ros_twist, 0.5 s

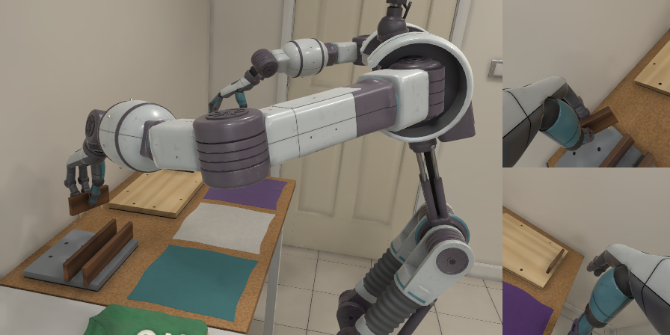R 611 -427 219, 0 1 -100, 100 -2 0, 119, tips 21 -14 152, 30 130 154, 6 130 155. L 827 249 155, 1 -2 -100, -94 35 -2, 7, tips 20 -43 153, 30 -69 155, 5 -71 154. Base. Camera 209 1259 697, 17 -92 -36, -98 -20 6

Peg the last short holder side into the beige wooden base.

right_twist: {linear: {x: 0.000, y: 0.000, z: 0.000}, angular: {x: 0.00, y: 0.00, z: 0.00}}
right_gripper: {position: 0.119}
right_thumb: {thumb_x: 0.000, thumb_y: 0.000, thumb_z: 0.000}
right_index: {index_x: 0.000, index_y: 0.000, index_z: 0.000}
right_middle: {middle_x: 0.000, middle_y: 0.000, middle_z: 0.000}
left_twist: {linear: {x: -0.026, y: -0.138, z: -0.001}, angular: {x: -0.04, y: -0.03, z: -0.68}}
left_gripper: {position: 0.000}
left_thumb: {thumb_x: 0.000, thumb_y: 0.000, thumb_z: 0.000}
left_index: {index_x: 0.000, index_y: 0.000, index_z: 0.000}
left_middle: {middle_x: 0.000, middle_y: 0.000, middle_z: 0.000}
cmd_vel: {linear: {x: 0.000, y: 0.000}, angular: {z: 0.000}}
